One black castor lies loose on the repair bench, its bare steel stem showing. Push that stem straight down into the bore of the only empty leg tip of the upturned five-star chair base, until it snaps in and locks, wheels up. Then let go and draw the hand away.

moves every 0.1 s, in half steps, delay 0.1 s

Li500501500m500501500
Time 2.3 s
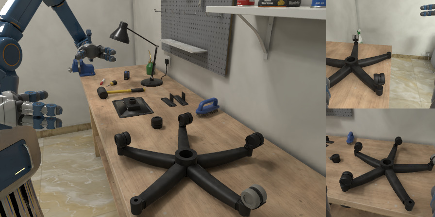C524 R426557382581517556556505417115t500428616i515570617m485570617e355476342 L426553505548509413413493451115t500572616i515429617m485429617e373483518

L507504499500498504500t500499500
L518510495503496512500
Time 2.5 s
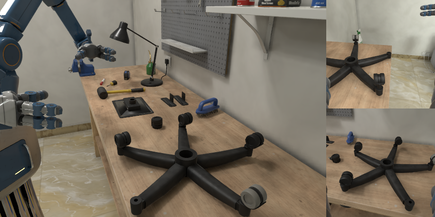C524 R426557382581517556556505417115t500428616i515570617m485570617e355476342 L426553505548509413413493451115t500572616i515430617m485430617e373483518

L532516493506492520500t500498501i500501501m500501501
L546524491507488528500t500493503i500506502m500506502
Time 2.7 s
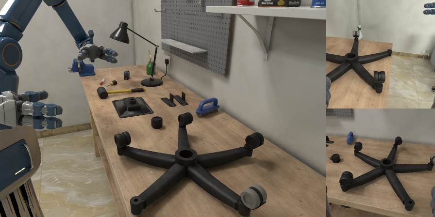C524 R426557382581517556556505417115t500428616i515570617m485570617e356476342 L429554505549514414415488449115t500571616i515430617m485430617e374483518

L555530490510482536500t500497500i500502500m500502500
L563534492512478541500t500490503i500508502m500508502
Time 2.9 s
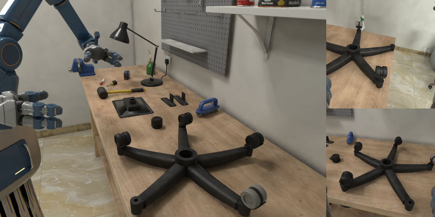C524 R426557382581517556556505417115t500428616i515570617m485570617e356476342 L436558503552525418421477443111t500567618i515434619m485434619e376481515

L566538495511474543500t500501499i500499499m500499499
L565540497511472543500t500498501i500502501m500502501
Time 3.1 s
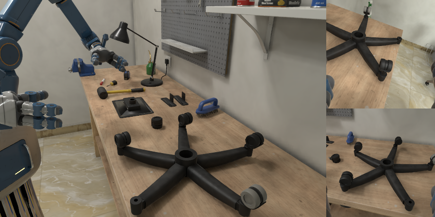C524 R426557382581517556556505417115t500428616i515570617m485570617e356476342 L442562502554534423429470437107t500565618i515435619m485435619e377481514

L563540498511470543500t500490502i500509502m500509502
L561538502512466541500t500499498i500502499m500502499
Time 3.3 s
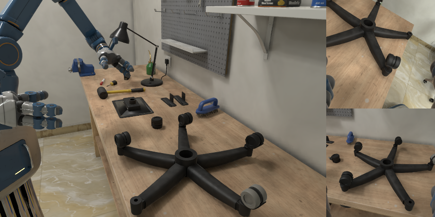C524 R426557382581517556556505417115t500428616i515570617m485570617e356476342 L449566502555546430441461429108t500565618i515435619m485435619e380480512

L557538505511464538500
L553540505510464536500t500503497i500498498m500498498
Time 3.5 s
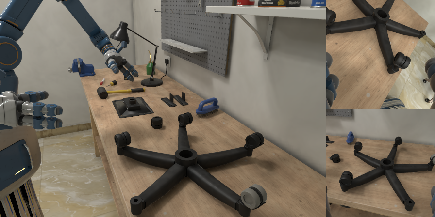C524 R426557382581517556556505417115t500428616i515570617m485570617e356476342 L456571502555557439458457420098t500560618i515440620m485440620e382480511

L549540508511462534500t500500498i500500498m500500498
L546540510513460533500t500497499i500502499m500502499
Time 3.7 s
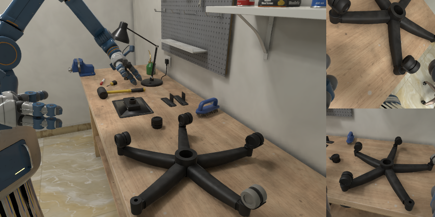C524 R426557382581517556556505417115t500428616i515570617m485570617e356476342 L463576503554569452480455413102t500563616i515438618m485438618e387480509

L543540511513458530500t500496499i500503499m500503499
L541540512511458529500t500497500i500502500m500502500
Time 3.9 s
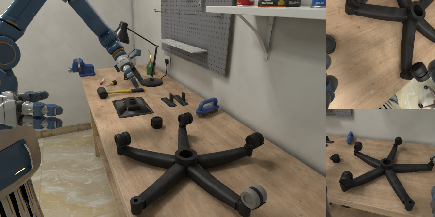C524 R426557382581517556556505417115t500428616i515570617m485570617e356476342 L467580504552576461494457410099t500561616i515440618m485440618e389481508

L538540513512456527500t500487501i500510501m500510501
L536540512515454525500t500497500i500502500m500502500
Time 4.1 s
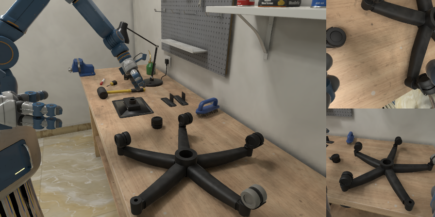C524 R426557382581517556556505417115t500428616i515570617m485570617e356476342 L471584505549582472514461409095t500559616i515441617m485441617e393482505

L532540513514452522500t500497500i500504500m500504500
L529542513515452520500t500496500i500504500m500504500
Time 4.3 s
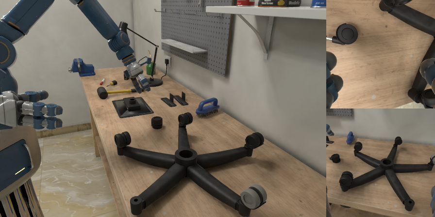C524 R426557382581517556556505417115t500428616i515570617m485570617e356476342 L475589507545588485533468411086t500554616i515445618m485445618e399483501

L525542514517452517500t500486499i500511500m500511500
L522542515517452515500t500499500i500503500m500503500
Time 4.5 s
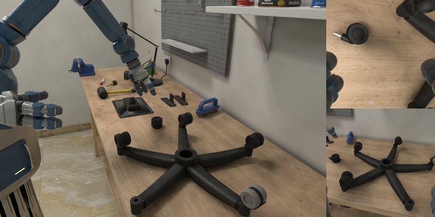C524 R426557382581517556556505417115t500428616i515570617m485570617e356476342 L478594508540592498551476417084t500553616i515446618m485446618e407485493

L519542516518452513500t500498500i500502500m500502500
L516542514519452511500t500503500i500501500m500501500
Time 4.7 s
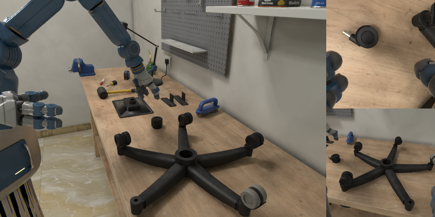C524 R426557382581517556556505417115t500428616i515570617m485570617e356476342 L481598510535593511566484427074t500548616i515451618m485451618e415488483

L514542513521452507500t500502500i500500499m500500499
L512542512523452506500
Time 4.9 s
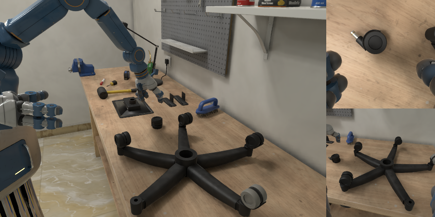C524 R426557382581517556556505417115t500428616i515570617m485570617e356476342 L483603511528593523579491439076t500549616i515451618m485451618e423494471

L510542511524452505500
L508542510523452502500
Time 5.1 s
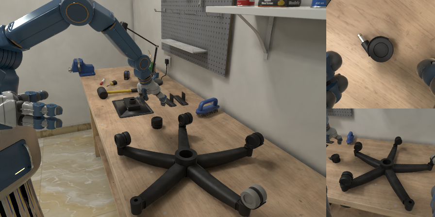C524 R426557382581517556556505417115t500428616i515570617m485570617e356476342 L484607513521591536589497454077t500550616i515451617m485451617e429503457

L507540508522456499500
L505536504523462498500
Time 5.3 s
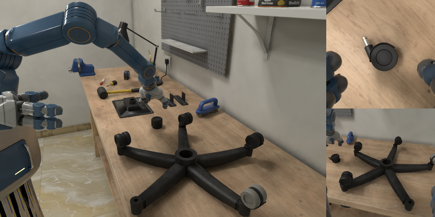C524 R426557382581517556556505417115t500428616i515570617m485570617e355476342 L486612513514587547596501471077t500551616i515451617m485451617e433516446

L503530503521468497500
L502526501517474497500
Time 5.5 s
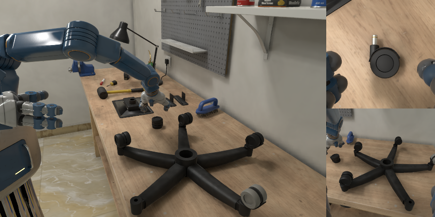C524 R426557382581517556556505417115t500428616i515570617m485570617e355476342 L486616514507583555599502484077t500551616i515451617m485451617e434529439

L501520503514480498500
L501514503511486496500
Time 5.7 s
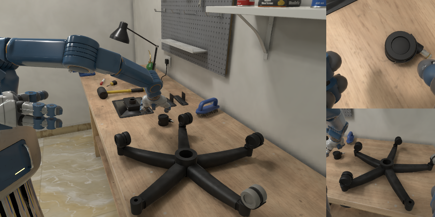C524 R426557382581517556556505417115t500428616i515570617m485570617e355476342 L487618514503579561600501493077t500551616i515451617m485451617e434538436

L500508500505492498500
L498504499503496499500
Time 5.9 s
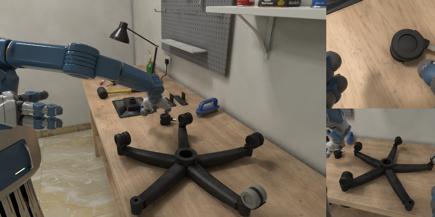C524 R426557382581517556556505417115t500428616i515570617m485570617e355476342 L487620514501577564600500498077t500551616i515451617m485451617e433543434

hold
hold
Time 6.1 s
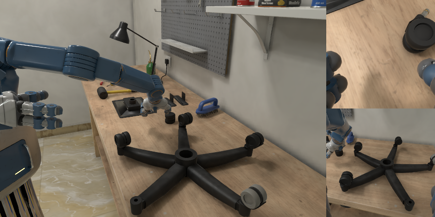C524 R426557382581517556556505417115t500428616i515570617m485570617e356476342 L487620514501577564600500499077t500551616i515451617m485451617e433544434

L501498503500502500500
L506492507499508502500
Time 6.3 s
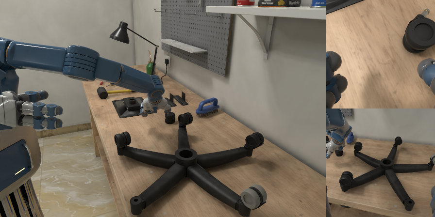C524 R426557382581517556556505417115t500428616i515570617m485570617e356476342 L487620514501577564600500499077t500551616i515451617m485451617e433544434

L510486511497514501500
L514482517496522500500
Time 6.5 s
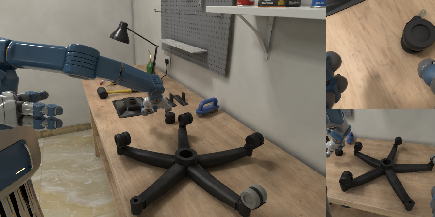C524 R426557382581517556556505417115t500428616i515570617m485570617e356476342 L488619515503577564600501495077t500551616i515451617m485451617e433544435

L520478523496530500500
L527478528496540500500
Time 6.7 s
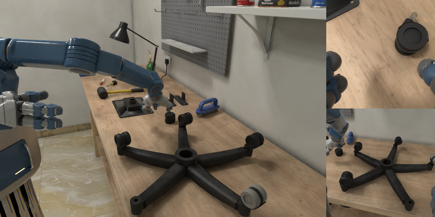C524 R426557382581517556556505417115t500428616i515570617m485570617e356476342 L490617517509578562599501485078t500551616i515451617m485451617e434540436

L529482529496544500500
L529492529498546499500
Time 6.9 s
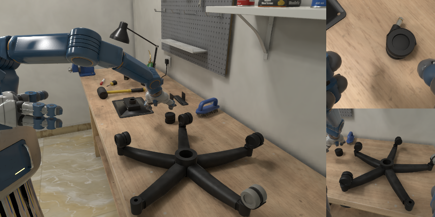C524 R426557382581516556556505417115t500428616i515570617m485570617e356476342 L493615520518579558595500470078t500551616i515451617m485451617e435534441

L529502527501546498500
L525510523501542498500
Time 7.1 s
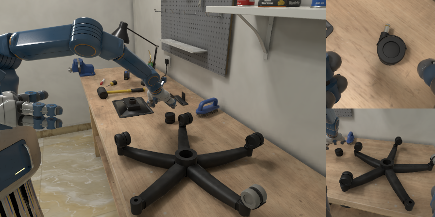C524 R426557382581516556556505417115t500428616i515570617m485570617e356476342 L496614523528579554588500453078t500551616i515451617m485451617e436527448

L520516518503536497500
L517516515503530497500
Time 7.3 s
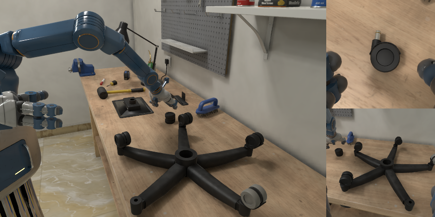C524 R426557382581517556556505417115t500428616i515570617m485570617e356476342 L499616526537579550580500440078t500551616i515451617m485451617e436523457

L515516511502526496500
L509514509502520496500
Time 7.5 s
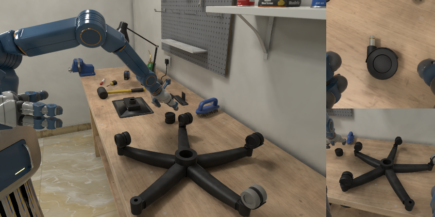C524 R426557382581517556556505417115t500428616i515570617m485570617e356476342 L501618527542578547573501432078t500551616i515451617m485451617e435522464

L506510507501514498500
hold
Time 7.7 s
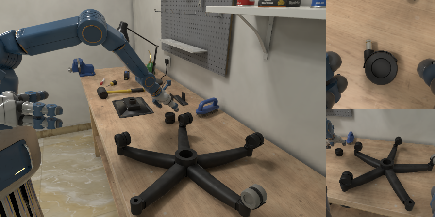C524 R426557382581517556556505417115t500428616i515570617m485570617e356476342 L502620528546577544569500427078t500551616i515451617m485451617e435521470

hold
L500500500
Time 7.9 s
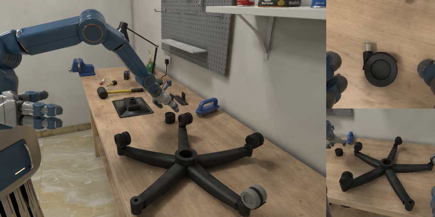C524 R426557382581517556556505417115t500428616i515570617m485570617e356476342 L502620528547577543567500426078t500551616i515451617m485451617e434521473

hold
L499502502i500501501m500501501
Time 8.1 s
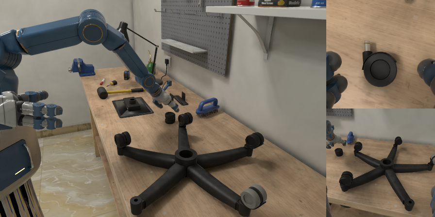C524 R426557382581517556556505417115t500428616i515570617m485570617e356476342 L502620528547577543567500426078t500551616i515451617m485451617e434521473

L501514503t500499500
L501528503t500498499i500503500m500503500
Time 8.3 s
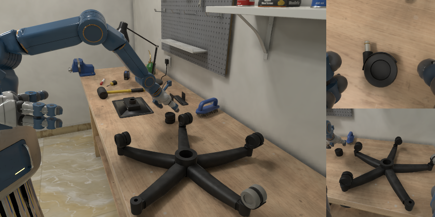C524 R426557382581517556556505417115t500428616i515570617m485570617e356476342 L502620528547577543567500426077t500551616i515451617m485451617e434521473

L502542505500502500500t500497500i500503500m500503500
L504548506t500490499i500509499m500509499
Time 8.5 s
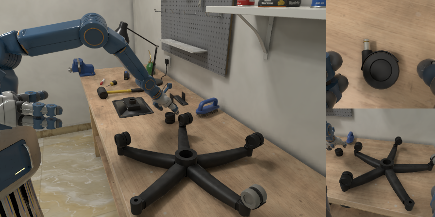C524 R426557382581517556556505417115t500428616i515570617m485570617e356476342 L502624529547577543567500426075t500550616i515452617m485452617e435524473

L504546506t500499500i500501500m500501500
L502536505t500491499i500507499m500507499
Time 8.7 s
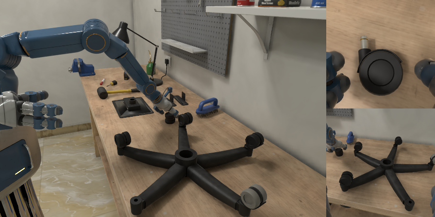C524 R426557382581517556556505417115t500428616i515570617m485570617e356476342 L503630529547577543567500426068t500546616i515455617m485455617e436529475

L501526503t500501500i500499500m500499500
L502518501
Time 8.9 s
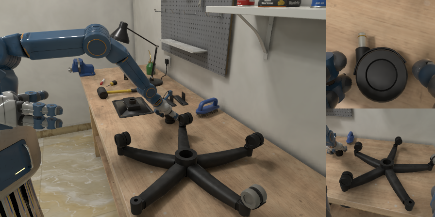C524 R426557382581517556556505417115t500428616i515570617m485570617e356476342 L503634530547577543567500426064t500544616i515457617m485457617e436533476

L499510502
hold
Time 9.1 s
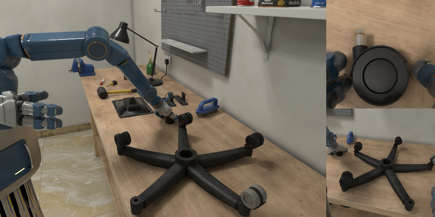C524 R426557382581517556556505417115t500428616i515570617m485570617e356476342 L503636530547577543567500426066t500544616i515456617m485456617e436536476

hold
Lt500497500i500503500m500503500
Lt500491500i500509500m500509500
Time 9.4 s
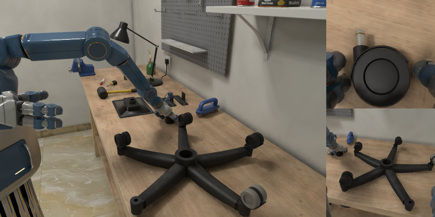C524 R426557382581517556556505417115t500428616i515570617m485570617e356476342 L503636530548577543567500426067t500545616i515456617m485456617e436536476

Lt500488500i500512500m500512500
Lt500488500i500512500m500512500
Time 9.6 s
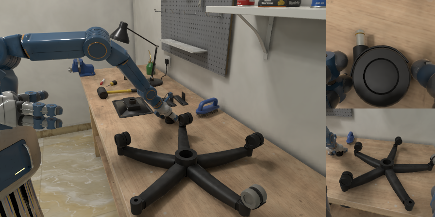C524 R426557382581517556556505417115t500428616i515570617m485570617e356476342 L503636530548577543567500426060t500541616i515459617m485459617e436536476

Lt500488500i500512500m500512500
Lt500496500i500503500m500503500
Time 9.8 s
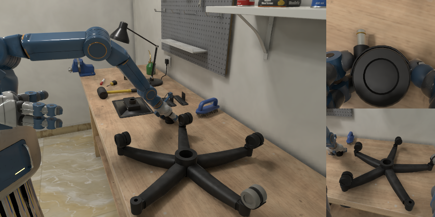C524 R426557382581517556556505417115t500428616i515570617m485570617e356476342 L503636530548577543567500426047t500535616i515465617m485466617e436536476

Lt500488495i500510496m500508497
Lt500478488i499519492m500516493
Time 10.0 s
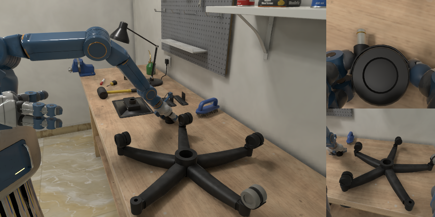C524 R426557382581517556556505417115t500428616i515570617m485570617e356476342 L503636530548577543567500426045t500534617i516465618m485467618e436536476

Lt500473484i499524489m500521490
Lt500476486i499522490
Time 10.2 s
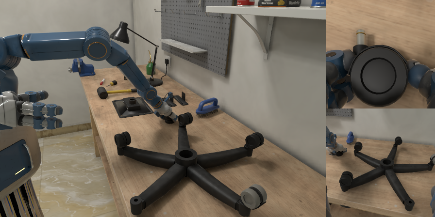C524 R426557382581517556556505417115t500428616i515570617m485570617e356476342 L503636530548577543567500426042t500531615i516467617m484468617e436536476

Lt500475486i499525489m501523489
hold
Li498525489
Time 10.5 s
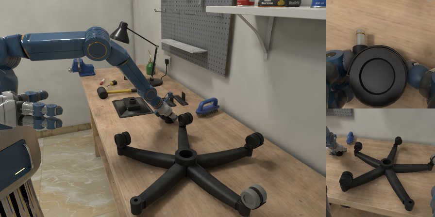C524 R426557382581517556556505417115t500428616i515570617m485570617e356476342 L503636530548577543567500426041t500531614i516467617m484468617e436536476

L499498502
L497484507
L492466516
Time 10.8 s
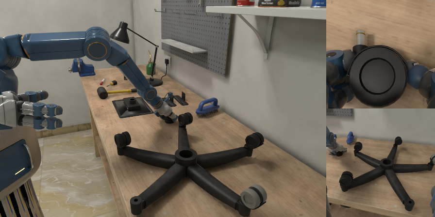C524 R426557382581517556556505417115t500428616i515570617m485570617e356476342 L503636530548577543567500426041t500531614i516467617m484468617e436536476

L489440524498500499500
L486420520495498497500
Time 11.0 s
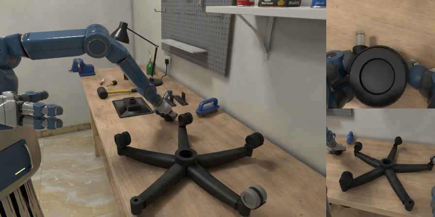C524 R426557382581517556556505417115t500428616i515570617m485570617e356476342 L503632532548577543567500426041t500531614i516467617m484468617e436532477

L485406491484494497500
L483408457475490497500
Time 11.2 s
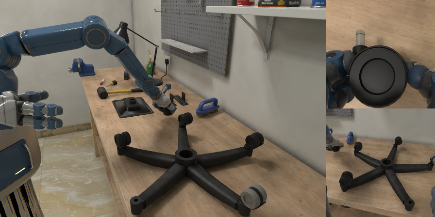C524 R426557382581517556556505417115t500428616i515570617m485570617e356476342 L501624534548577542567498426041t500531614i516467617m484468617e433524481

L486422421468488498500
L490442398463486498500
